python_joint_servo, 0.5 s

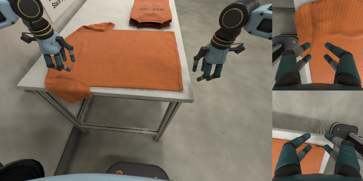R joints 114 47 -112 96 106 -84 -144, 499 -220 871, 0 0 -100, -99 -17 0, 35, tips 19 -26 131, 19 26 131, -19 25 131, -19 -26 131. L joints 125 66 -119 103 101 -86 -146, 480 330 891, 9 0 -100, 100 0 9, 35, tips 19 26 131, 19 -26 131, -19 -26 131, -19 26 131. Torso joints 551. Base. Head 6 54. Camera 128 8 1241, 58 6 -82, 10 -100 0
right.servo_j([1.997, 0.819, -1.957, 1.683, 1.846, -1.472, -2.515])
right.gripper.move(0.035)
right.move_thumb(0.019, -0.026, 0.131)
right.move_index(0.019, 0.026, 0.131)
right.move_middle(-0.019, 0.025, 0.131)
right.move_ring(-0.019, -0.026, 0.131)
left.servo_j([2.181, 1.148, -2.078, 1.799, 1.766, -1.499, -2.550])
left.gripper.move(0.035)
left.move_thumb(0.019, 0.026, 0.131)
left.move_index(0.019, -0.026, 0.131)
left.move_middle(-0.019, -0.026, 0.131)
left.move_ring(-0.019, 0.026, 0.131)
torso.move(0.551)
base.move(0.000, 0.000, 0.000)
head.move(0.100, 0.950)

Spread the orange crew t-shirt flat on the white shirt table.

right.servo_j([1.985, 0.806, -1.959, 1.657, 1.848, -1.469, -2.528])
right.move_middle(-0.019, 0.026, 0.131)
left.servo_j([2.168, 1.130, -2.080, 1.776, 1.771, -1.491, -2.559])
left.move_index(0.019, -0.025, 0.131)
base.move(-0.049, 0.004, 0.004)
